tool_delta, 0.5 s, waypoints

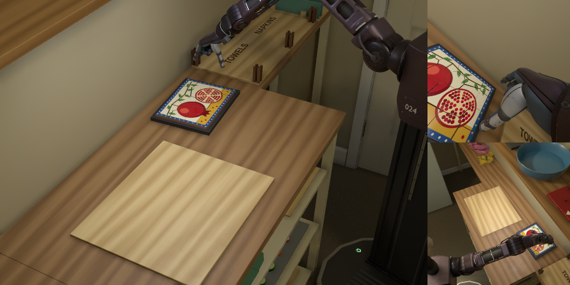R -12 1012 1774, -1 100 0, -90 -1 43, 61, tips 13 -11 103, 13 89 104, 6 37 62, -8 34 56, -18 33 49. Base. Camera 1138, 0 60 80, 100 -1 0

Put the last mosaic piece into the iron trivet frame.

R501470471501500500501t500500500i500500500m500500499r500500500l500500500
